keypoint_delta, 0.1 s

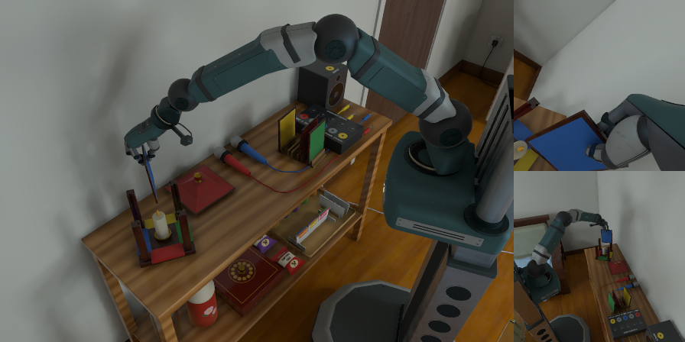R -300 742 857, -11 97 24, -97 -5 -24, 0, tips 15 38 124, 24 53 126, 7 54 125. Camera 1052, -1 68 73, 100 1 0

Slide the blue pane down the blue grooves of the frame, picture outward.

R463500465491500499500500500t501513495i498493498m499494497
